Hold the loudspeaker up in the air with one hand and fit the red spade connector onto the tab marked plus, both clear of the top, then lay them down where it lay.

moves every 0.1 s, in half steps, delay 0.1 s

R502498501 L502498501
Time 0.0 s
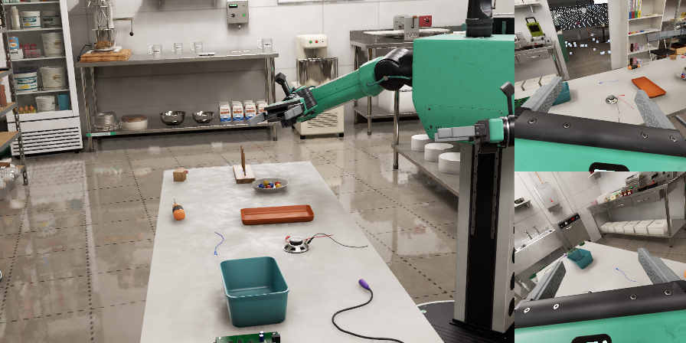C516 R503585687452506413415522549110e536601826 L596582601402507516518528594110e714639621

hold
R501494498497498501500
R502488494493498503500
R499482490489496502500e497510491
R500476486485494504500e495510487
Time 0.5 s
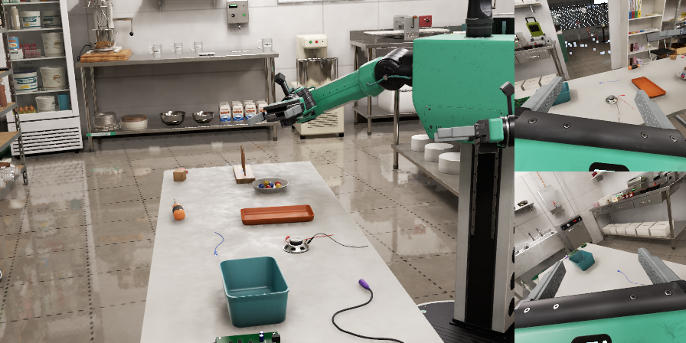C516 R502583686453502412415524546110e536602825 L596582601402507516518528594110e714639621

R501472481482490505500e494514484
R501468477479486505500e494524477
R505464472477482506500e492526473
R512464467477480509500e491528467
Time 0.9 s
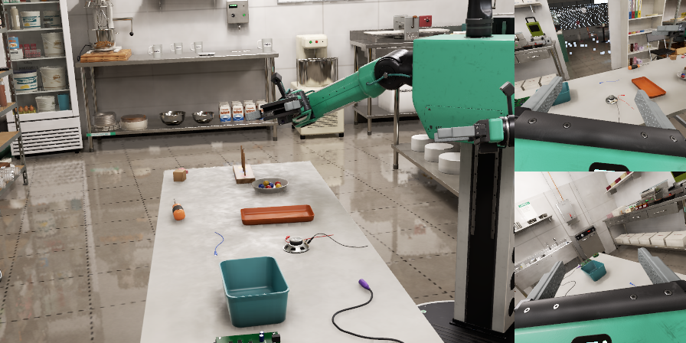C516 R502578682460490409411526537110e535605823 L596582601402507516518528594110e714639621

R520466463477476509500e490528462
R528470459479470510500e487530455
R536476454482466512500e484530448
R545482448486462514500e481528442
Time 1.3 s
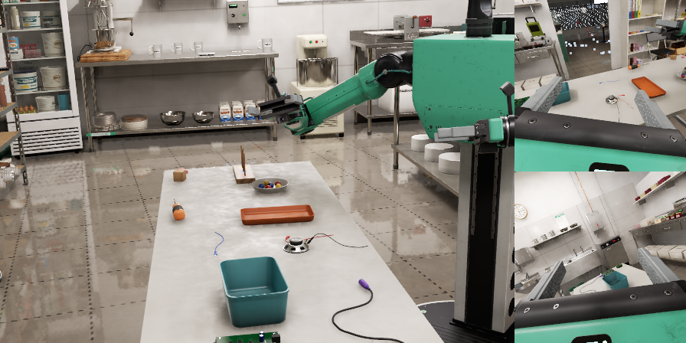C516 R507571672482472406403523512110e532612812 L596582601402507516518528594110e714639621

R555492443492458516500e479524435
R562504440499456516500e476520431
R569518438508452517500e474516427
R574532437515452517500e473510422
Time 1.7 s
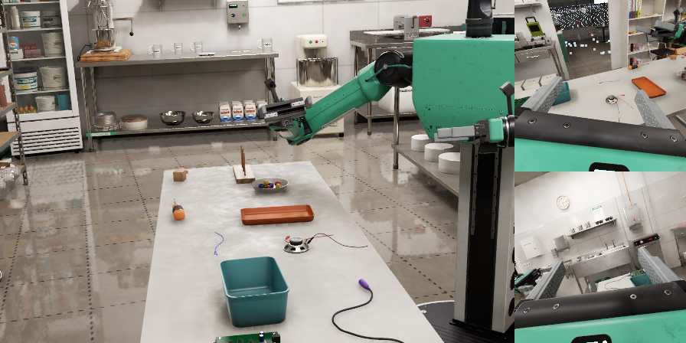C516 R519572660515470406403512481110e527617799 L596582601402507516518528594110e714639621

R575546435525452520500e472504416
R572560435533454522500e470496412
R566570441541456525500e468486411
R555580448548462525500e470478412
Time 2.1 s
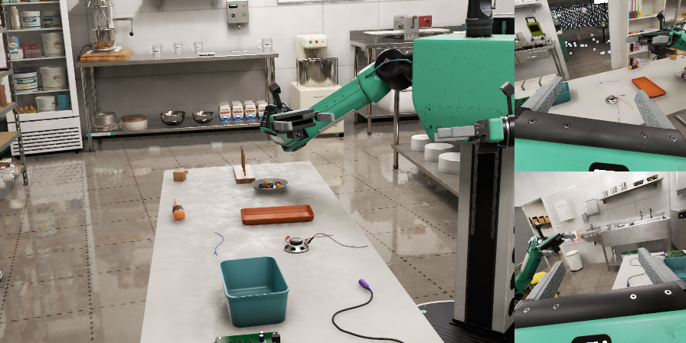C516 R532582647545491411411506454110e523617786 L596582601402507516518528594110e714639621

R540584455554468527500e472472413
R526586462559476530500e473466412
R507582471560484533500e475460416
R490574479560490536500e477454419
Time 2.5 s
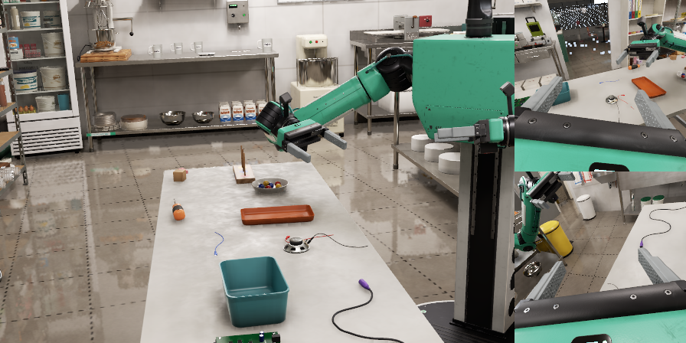C516 R539602637560539430421511439110e516610764 L596582601402507516518528594110e714639621

R475564488560498536500e480450422
R462552496559504537500e484450427
R453538502555510537500e488450432
R445524506550514536500e491450438
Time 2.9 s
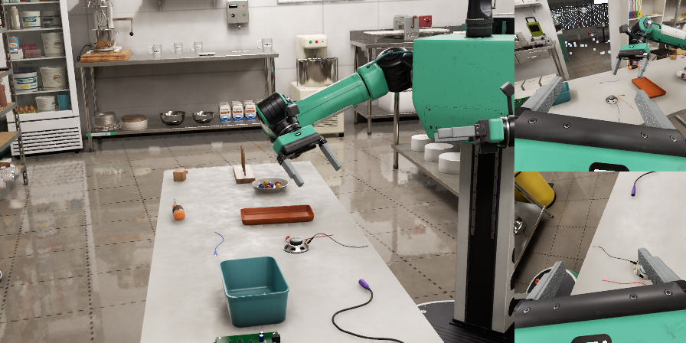C516 R531614635544577454417515446110e513600750 L596582601402507516518528594110e715639621

R443512510544518535500
R445502514538518533500
R451492513533518530500
R455486513528518526500
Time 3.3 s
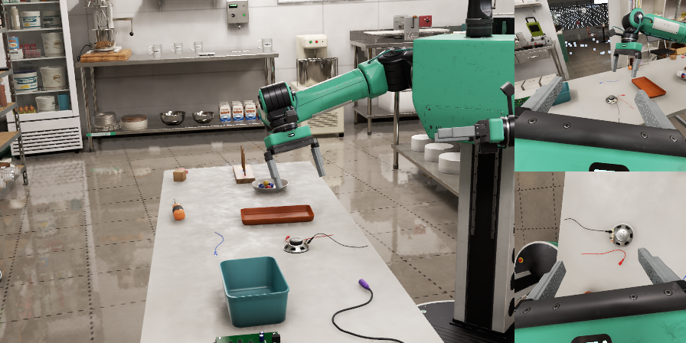C516 R520615637519595474408508461110e512590741 L596582601402507516518528594110e715639621

R461486512523516523500
R472488510517512518500
R483490508511508512500e503492481
R491492506
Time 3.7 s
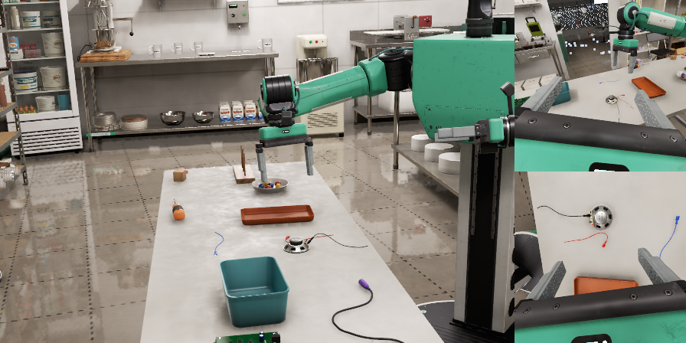C516 R513613639505599486404500471110e511585737 L596582601402507516518528594110e715639621

R498496503502502501500
hold
hold
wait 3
R502498504
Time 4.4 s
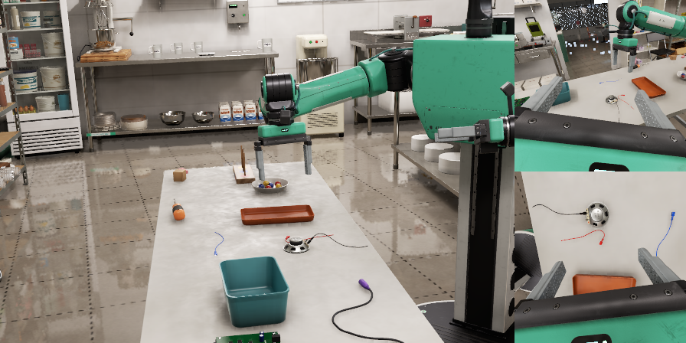C516 R513612639504599487404500472110e511585736 L596582601402507516518528594110e715639621

hold
hold
hold
R503522495500500500460 L497502505511498498460
R505548489500500500460 L490506508522494496460
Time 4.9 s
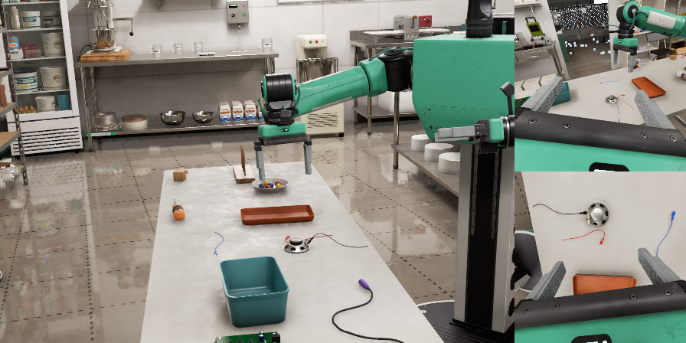C516 R513613640504599487404500472110e512585736 L596582601402507516518528594110e714639621

R508570484500500500460 L483510510529492496460
R508576481 L481510514533492494460
R509582480 L483512515536492493500
R509578480 L484510513533492494500
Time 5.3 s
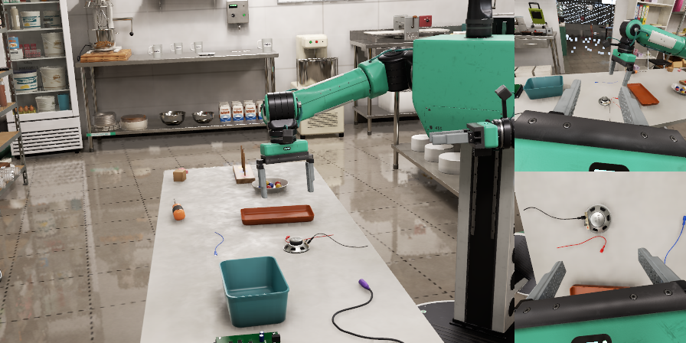C516 R514627636504599487404501472109e514592734 L593584603401508513513506599042e711641623

R509570480499500502460 L485510512531492494500
R508556481499500502460 L486506510525494495500
R506542484 L489506509519494496500
R505530489 L493504507515496496500
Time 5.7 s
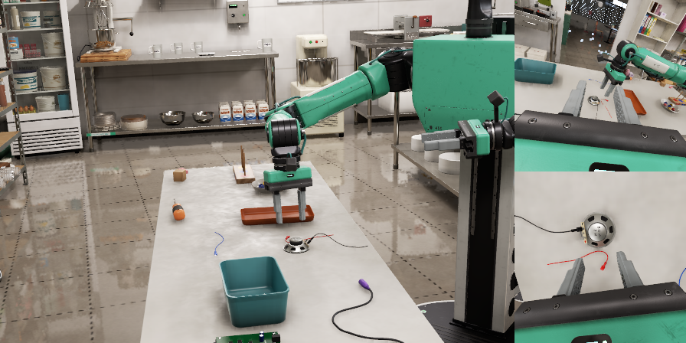C516 R515641631504599487404500472038e517597731 L589587605401510509508484598042e708643625

R503516495
hold
R502498501
hold
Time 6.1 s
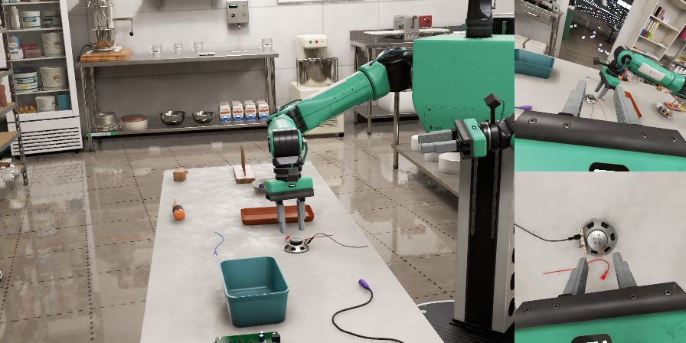C516 R516645630504599487404500472038e517598730 L589587605401511509506479598042e707643626

hold
hold
hold
L502496504
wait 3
R503498492500502500500
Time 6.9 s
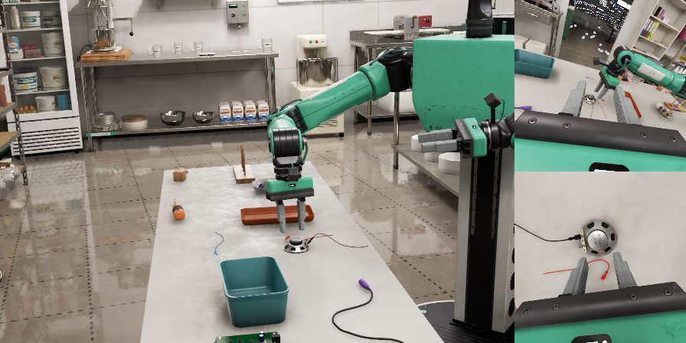C516 R516645630504599487404500472038e517598730 L589587606401511509506479598042e707643626

R506498480500504500500
R510500468500508500500
R510504463500508500500
R508512474500506500500
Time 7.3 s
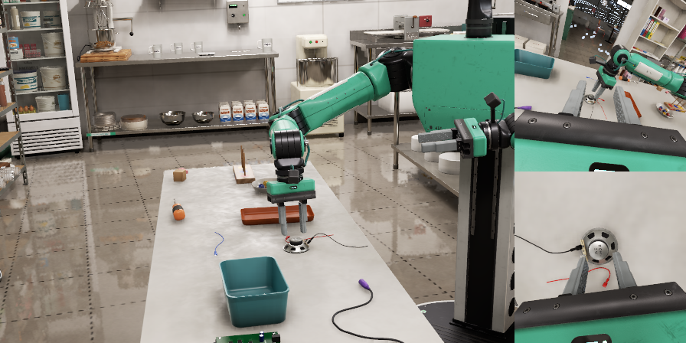C516 R517645624503599487403500476038e520598725 L589587605401511509506479598042e707643626

R505518489
R502516501
R501508503
hold
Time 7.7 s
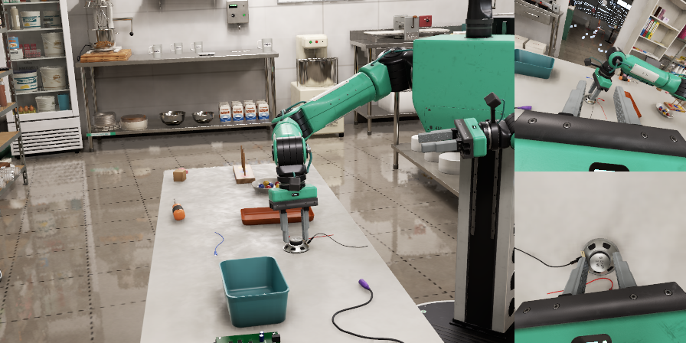C516 R517649623503599487403500477038e521599723 L589587606401511509506479598042e707643626

R502498501
R502498501500500500462
hold
hold
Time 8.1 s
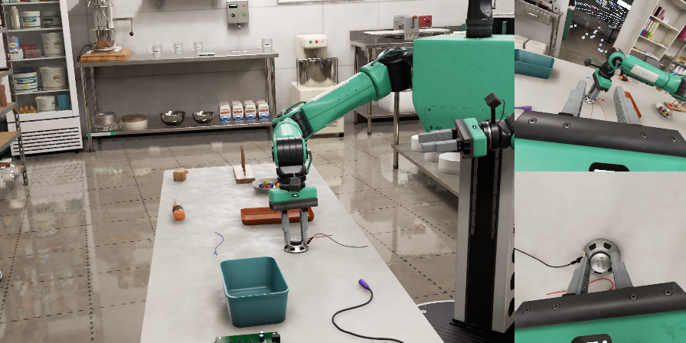C516 R517649623503599487403500477030e521599723 L589587605401511509506479598042e707643626

hold
L502498501
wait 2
R502480501
R502462501
R502438501500502500500
R503430502501506498500
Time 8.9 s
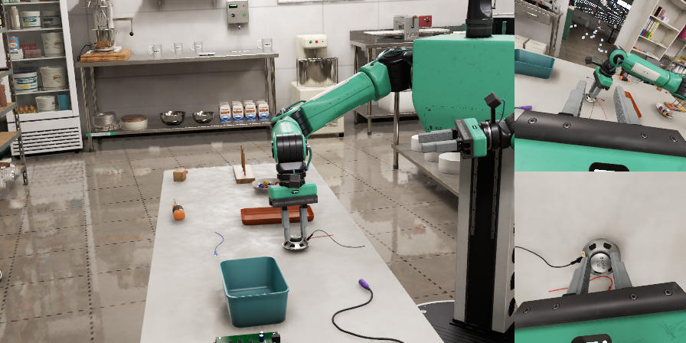C516 R517644623503599487403500477030e520596723 L589587605401511509506479598042e707643626

R507432500501518498500
R513448499505530496500
R516464498506536494500
R516476498506538494500 L501500503502500501500
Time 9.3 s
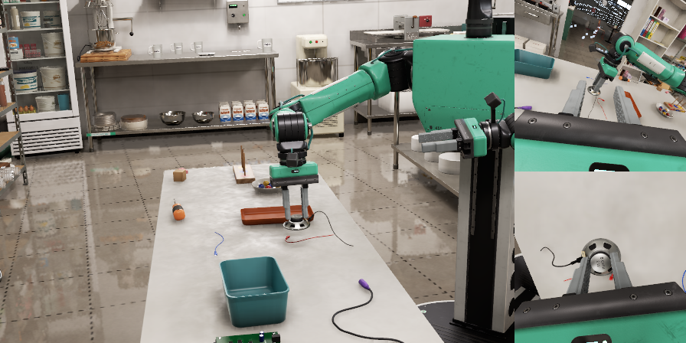C516 R519632622504599488400503493030e520592721 L589587606401511509506479598042e707643626

R514482500507538497500 L495502504508498498500
R513480499507538497500 L490504508517496497500
R513480499505538496500 L485506512525492495500
R514480500506538494500 L481510514531492494500
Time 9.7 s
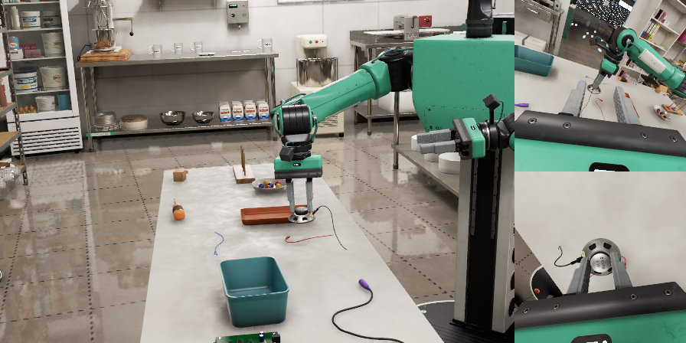C516 R522628622504600492402505520030e521591718 L587588606401511508504471596042e705645627

R516482501506538494500e512504482 L478512514534492492500e460516526
R514482500506538494500 L477514513536492493500e459516528
R516482498505538496500 L476516515539490492500
R513480499507536497500 L477516516539490492500
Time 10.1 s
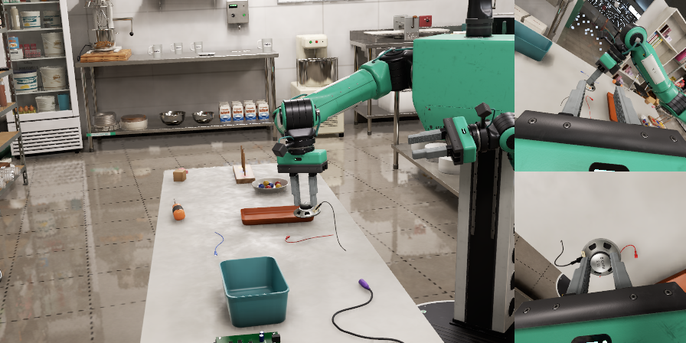C516 R524625621506600495412508547030e522591715 L582591608401514505496448585042e697648633

R514480500507536497500 L477514516537490491500
R514482500506538494500e505488486 L477512516537490491500
R516482498506538494500e499476490 L477512516536490493500
R516480498506538494500e499476490 L478514514536490493500
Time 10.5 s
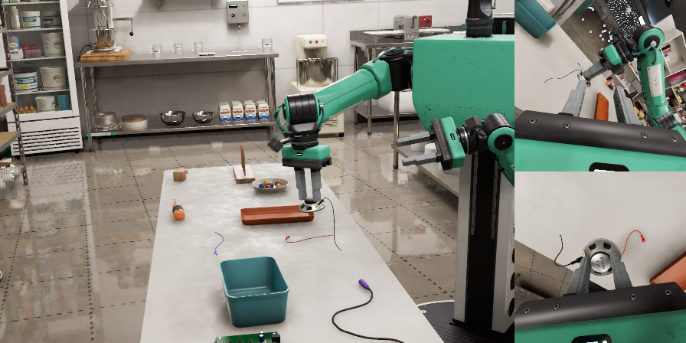C516 R527621621508600497428508569030e523588713 L577594611402519502487427567042e689651639

R516478498505538496500e498474492 L478514514539490492500
R517482500505538496500e499478490 L477514516539492492500
R516480498506538494500e503484488 L477514516536492493500
R516482498506538494500e502482489 L476514515537490491500
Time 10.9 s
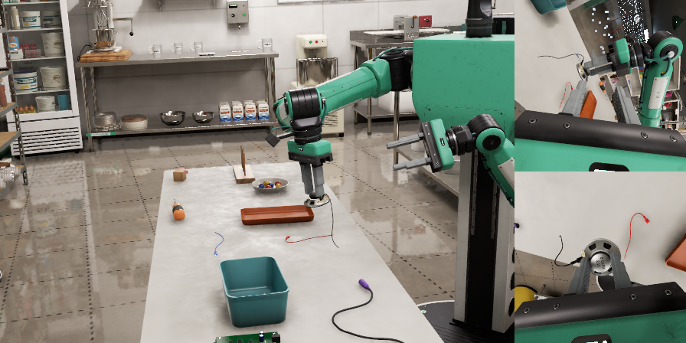C516 R530618620511599499450506586030e522584712 L572598614403523502480413544042e681652645

R516480498506538494500e499474494 L477512513537490491500
R514480500505536496500 L477512516536490493500
R516480498505536496500 L474516517536490493500
R517480497506536494500 L466518515536492493500
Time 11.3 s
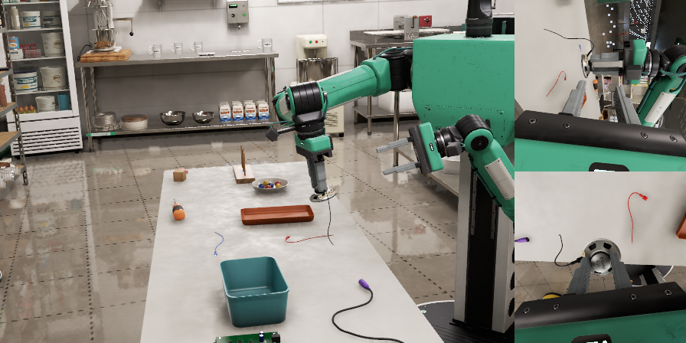C516 R533615620514599499472504596030e522581711 L568601616404528501473406521042e675652650

R514484497505532496500 L452520511525494495500
R510486499504526498500e502490494 L440520507514496497500
R509488501504520498500e499480494 L443516505
R507490500504516498500e499480497 L457512503
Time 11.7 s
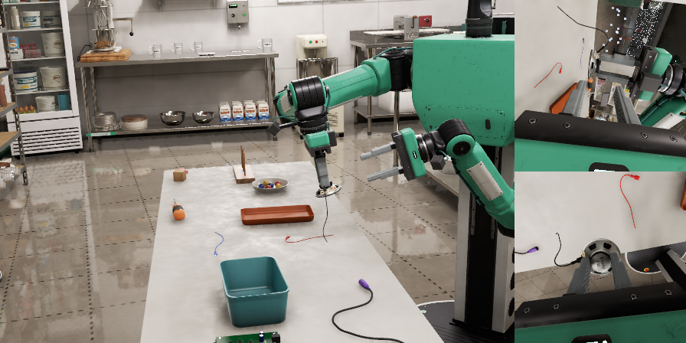C516 R535611619517599500497501600030e522578710 L556606619405531503469405501042e664651656

R506494499501510498500e500490500 L479506503
R504496501
hold
hold
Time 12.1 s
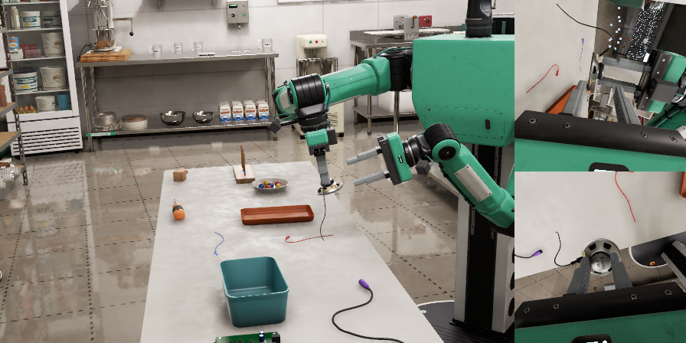C516 R536611619518598499503500600030e522577710 L552607619405531503469405501042e663650656

hold
hold
L489508498
L473518497
L459522496
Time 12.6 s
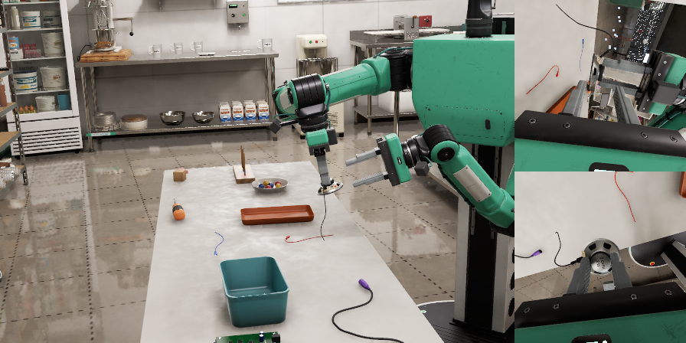C516 R536611619518598499503500600030e522577710 L549609619405531503469405501042e662650656

L452522499
L456518501502498501500e483488489
L466514501e495488475
L478506500500500500500e500490476
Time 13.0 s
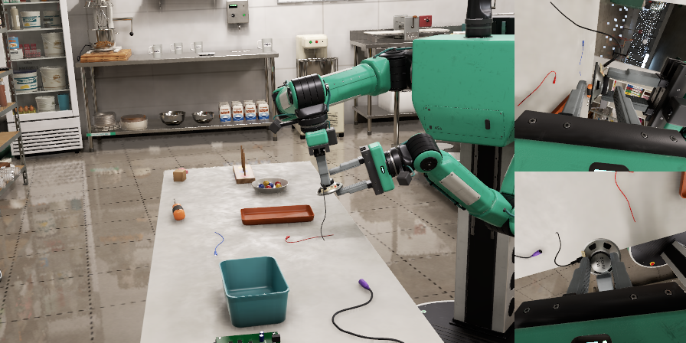C516 R536611619518598499503500600030e522577710 L539613618405531502469405500042e659648655

L490502501
L496500502
hold
hold
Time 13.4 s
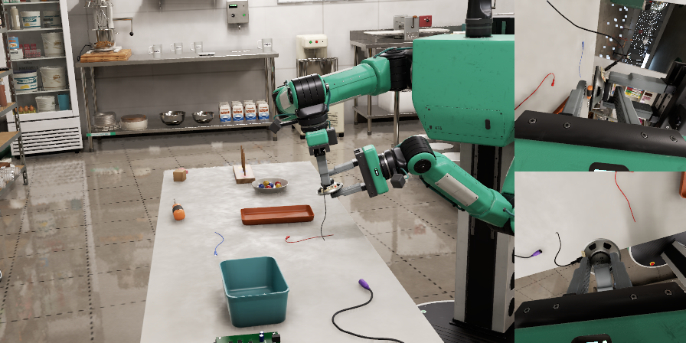C516 R536611619518598499503500600030e522577710 L537614618405531503469405500042e659647653

L503498499500500500460
L504498501500500500460
L503498502500500500460
L503498502
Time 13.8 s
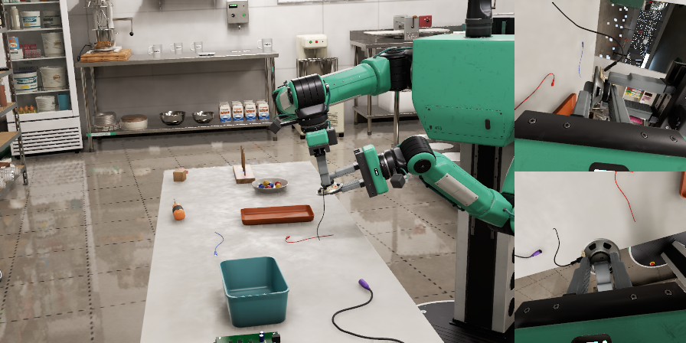C516 R536611619518598499503500600030e522577710 L538614618405531502469405500023e659647653

hold
hold
hold
hold
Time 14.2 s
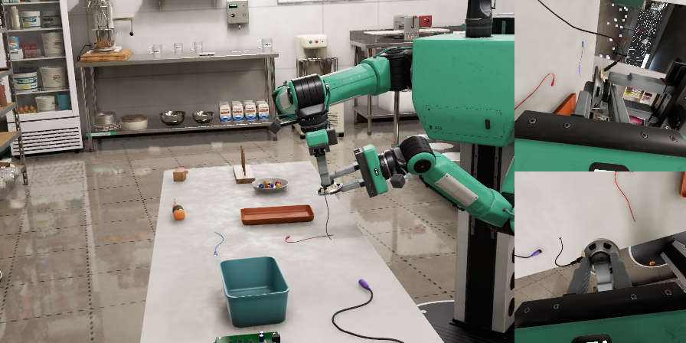C516 R536611619518598500503500600030e522577710 L538614618405531502469405500023e659647653

hold
hold
hold
hold
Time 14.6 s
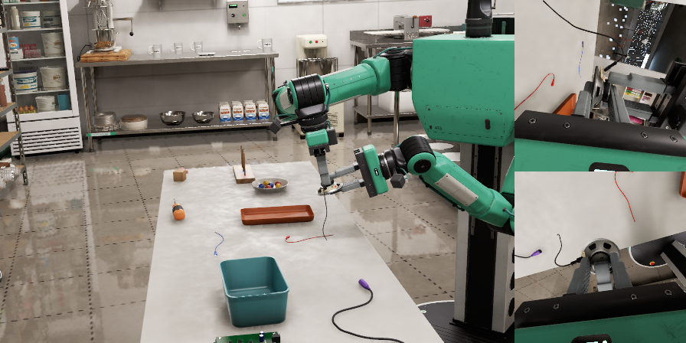C516 R536611619518598500503500600030e522577710 L538614618405531502469405500023e659647653

R502496501500500500510
R502496501500500500508
hold
hold
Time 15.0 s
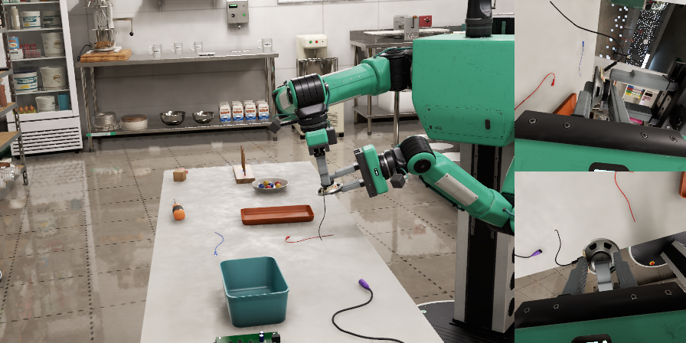C516 R536610619518598499503500600038e522577710 L538614618405531503469405500023e659647653

R502496501
R494484501
R485472504499498502500
R475466512499492502500
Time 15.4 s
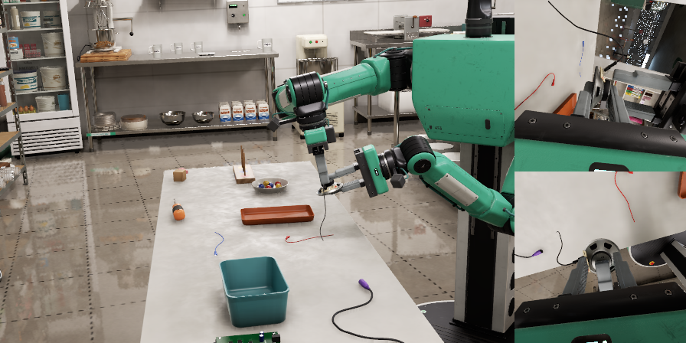C516 R534608619518598499502500600038e522575710 L538614618405531503469405500023e659647653

R471472521498482503500
R469490532497472505500
R470510540496466507478
R470520545496462507500
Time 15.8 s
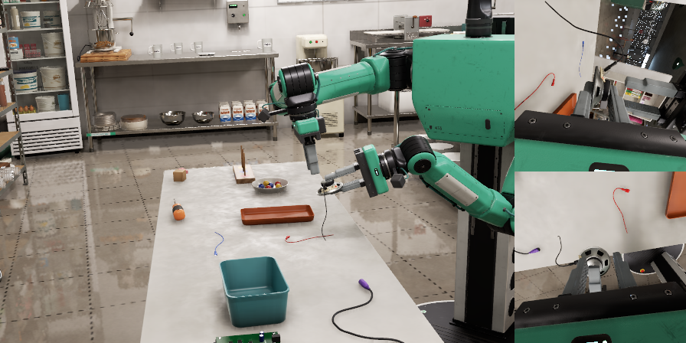C516 R527606625515599500484502599037e518574716 L538614618405531503469405500023e659647653

R470520545496462507500
R471518543497462505500
R472516541497462505500
R475520541496462507500
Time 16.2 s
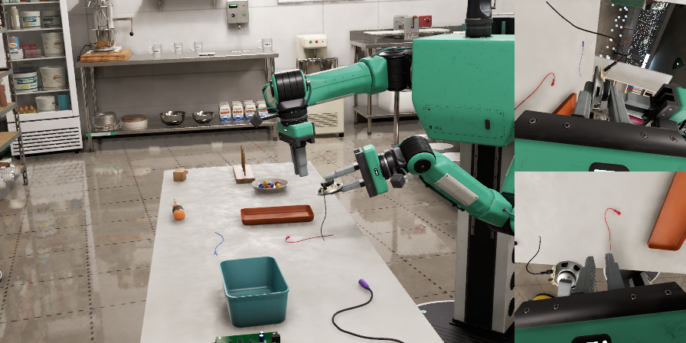C516 R521610634510599501458504590016e514575725 L538614618405531503469405500023e659647653

R477526538496462507500
R483536532497462508500
R490546525496462507500 L503498499
R497552519497462505500
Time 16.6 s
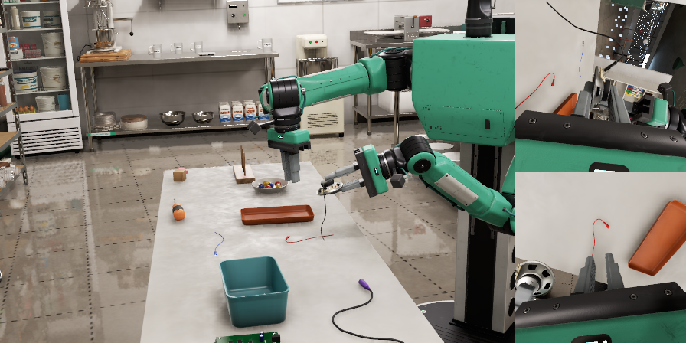C516 R517618641505600500434504575016e511578733 L538614618405531503469405500023e659647653

R497556519497462505500
R498556518496464507500
R499558519496464507500
R498556518496462507500
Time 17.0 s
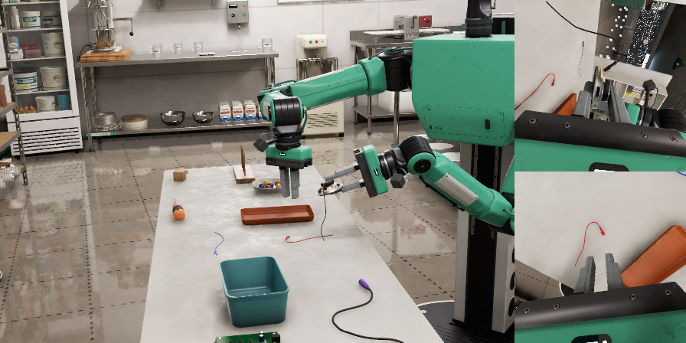C516 R515630644501600498417502555016e511583738 L538614618405531503469405500023e659647653

R499554516497464505500
R499554512497470505500
R500552507497478505500
R500548500496488502500
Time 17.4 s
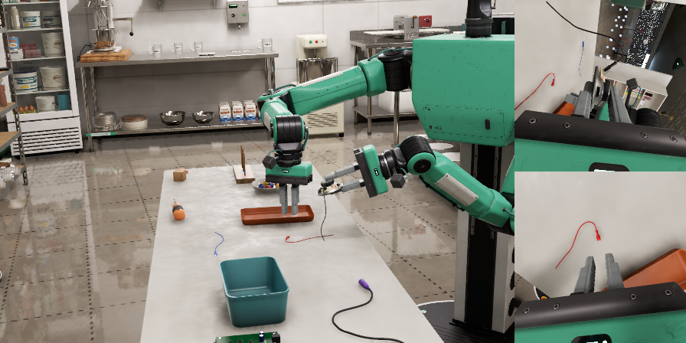C516 R515642647498600496406500535016e511588742 L538614618405531503469405500023e659647653

R499536497
R502518497500500500500
hold
R503498499
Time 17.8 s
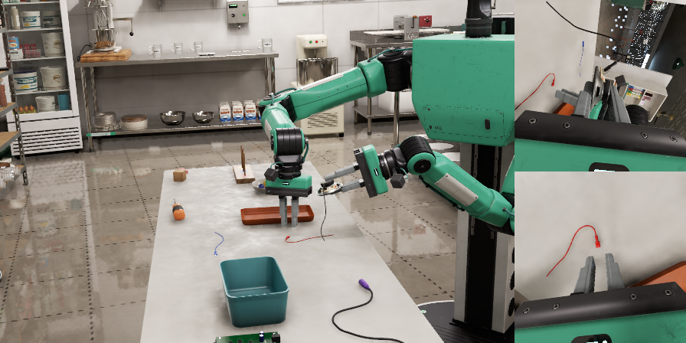C516 R514647646498600495406500534016e511590742 L538614618405531503469405500023e659647653

hold
R501498496
R497504483
R492508473
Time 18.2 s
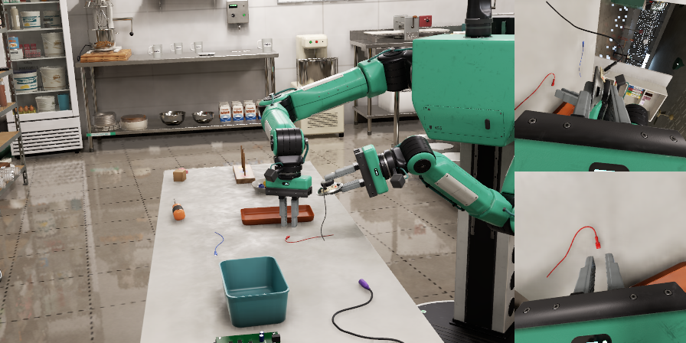C516 R514648645498600495406500534016e512590740 L538614618405531503469405500023e659647653

R492512466
R491512467
R496512478
R499508490
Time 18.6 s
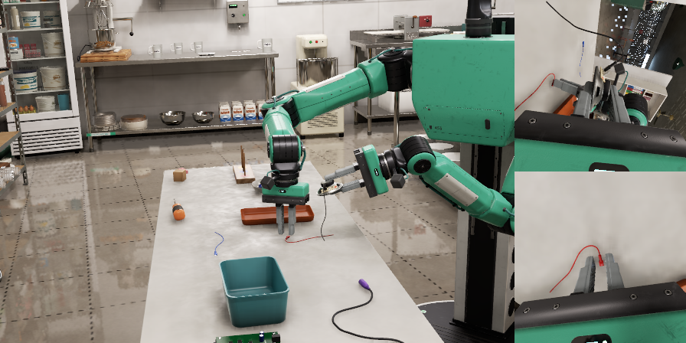C516 R512651638499600495406500534016e514591734 L538614618405531503469405500023e659647653

R501504498
hold
hold
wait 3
R503496499
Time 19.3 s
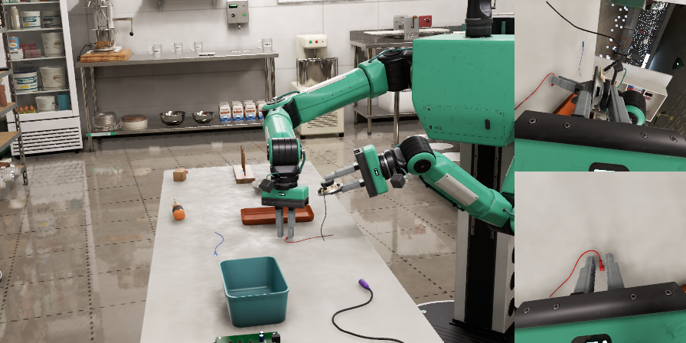C516 R512651638498600495406500534016e514591734 L538614618405531503469405500023e659647653

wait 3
R503498499500498500500
R503500499
R503502499
R502504501
R502504501
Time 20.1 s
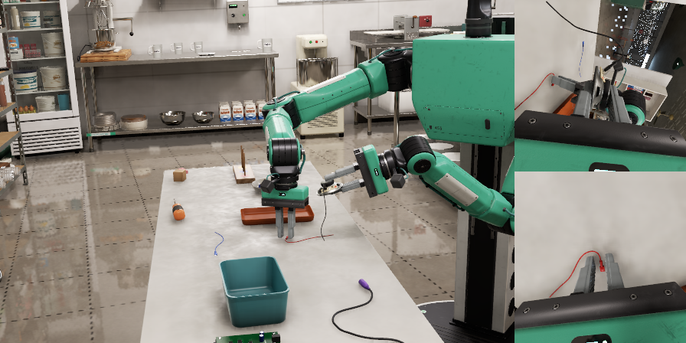C516 R512652638499600495406500533016e514592734 L538614618405531503469405500023e659647653

R502502501
R503502499
R503504499
R504504501
